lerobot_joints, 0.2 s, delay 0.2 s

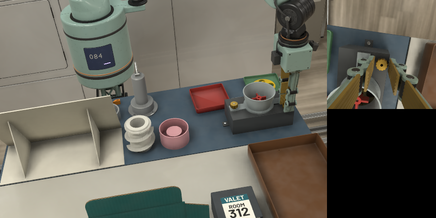R joints -43 56 75 0 49 -47, 720 646 96, 0 0 -100, 100 0 0, 34. Torso joints 156. Camera 1817 169 1037, -78 4 -63, 13 99 -10
{"j1.pos": -43.0, "j2.pos": 55.9, "j3.pos": 75.4, "j4.pos": 0.2, "j5.pos": 48.8, "j6.pos": -47.1, "grip.pos": 19, "t1.pos": 156.4}

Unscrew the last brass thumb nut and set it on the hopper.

{"j1.pos": -42.8, "j2.pos": 51.2, "j3.pos": 75.9, "j4.pos": 0.2, "j5.pos": 52.8, "j6.pos": -46.4, "grip.pos": 19, "t1.pos": 156.5}
